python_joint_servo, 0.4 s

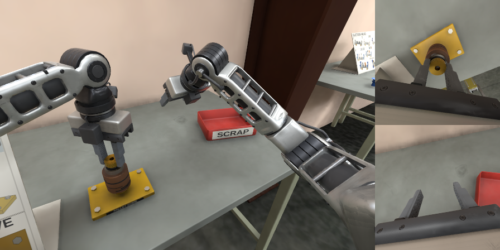R joints 51 44 -26 105 -138 86 27, 581 -291 178, 74 3 -67, 4 -100 0, 66. L joints 92 -4 -81 61 87 -99 -159, 482 -71 117, 0 0 -100, -70 -72 0, 32. Torso joints 366. Base. Camera 116 -48 411, 72 -45 -53, -53 -85 0
right.servo_j([0.897, 0.775, -0.448, 1.837, -2.400, 1.507, 0.479])
right.gripper.move(0.066)
left.servo_j([1.602, -0.076, -1.408, 1.070, 1.517, -1.727, -2.771])
left.gripper.move(0.032)
torso.move(0.366)
base.move(0.000, 0.000, 0.000)

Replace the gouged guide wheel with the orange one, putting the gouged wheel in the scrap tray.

right.servo_j([0.889, 0.777, -0.449, 1.839, -2.403, 1.500, 0.480])
left.servo_j([1.587, -0.078, -1.395, 1.069, 1.497, -1.734, -2.260])
left.gripper.move(0.001)
torso.move(0.369)
